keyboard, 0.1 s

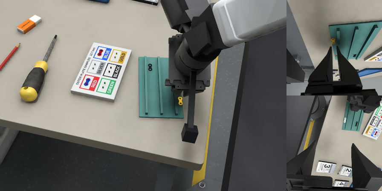R 185 351 566, -15 97 -17, -99 -16 -5, 75. L 111 520 439, 0 86 51, -100 1 -2, 10. Camera 548, 5 77 64, 100 -6 0

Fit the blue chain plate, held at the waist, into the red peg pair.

L> f1
